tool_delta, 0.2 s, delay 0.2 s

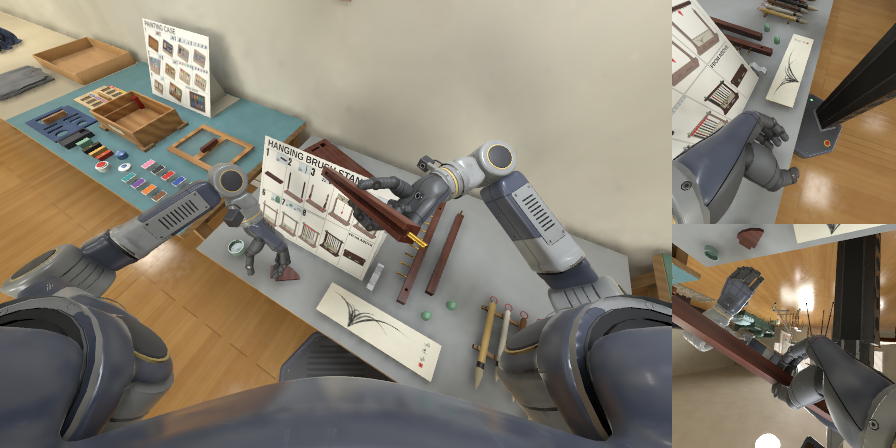R 41 283 233, -89 -44 -9, -32 75 -57, 17, tips 16 30 124, 24 62 126, 6 62 125, -10 43 56, -22 42 50. L -179 536 201, -31 76 -57, -91 -41 -6, 43, tips 15 -18 124, 21 -76 125, 4 -76 125, -13 -77 122, -28 -79 109. Base. Head 0 57. Camera 674, 0 84 54, 100 0 0

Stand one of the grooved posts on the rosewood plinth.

R520406496506506505485t500513497i499491497m500494497r500500500l501499500 L500500500500500500501t500500500r500500500l500500500 B500500500 E500499
